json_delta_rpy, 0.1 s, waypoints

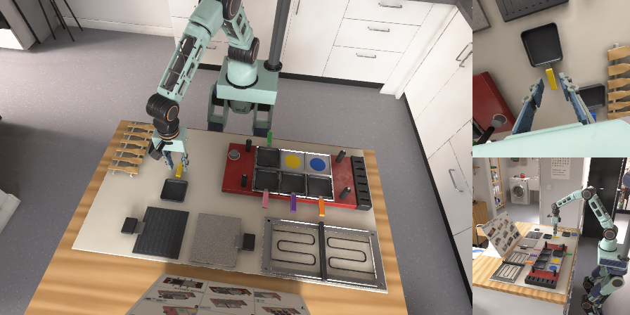R 527 -170 69, 0 0 -100, 2 -100 0, 40. Base. Camera 1036 79 892, -57 -5 -82, -13 99 4

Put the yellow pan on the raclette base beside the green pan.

{"arm": {"position": {"x": -0.9, "y": 0.1, "z": -23.5}, "rotation": {"roll": -0.5, "pitch": -0.1, "yaw": -0.1}}, "base": {"forward": 0.3, "left": 0.5, "turn_left": 0.0}}
